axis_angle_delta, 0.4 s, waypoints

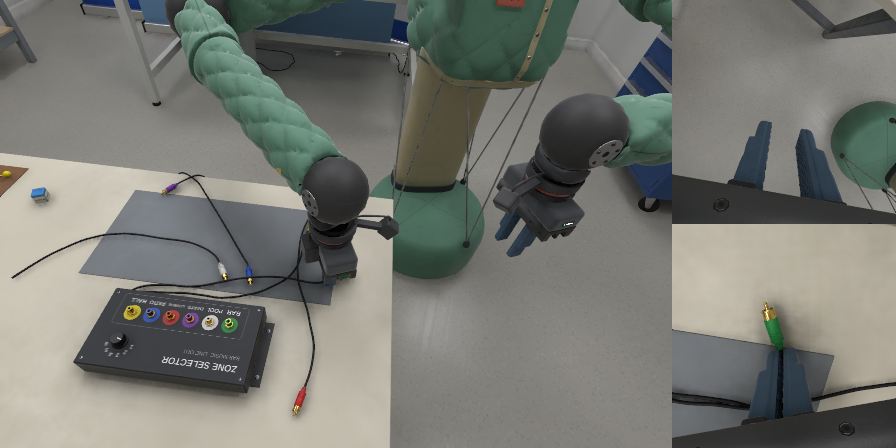R 747 -485 16, 0 0 -100, 97 24 0, 2. L 743 -197 108, 0 0 -100, -97 -24 0, 24. Camera 1092 -519 556, -65 7 -75, 5 100 5

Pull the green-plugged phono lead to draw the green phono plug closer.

right position: 0.0 0.1 0.0; gripper: 1.8
left position: 0.0 0.0 0.0; gripper: 2.7
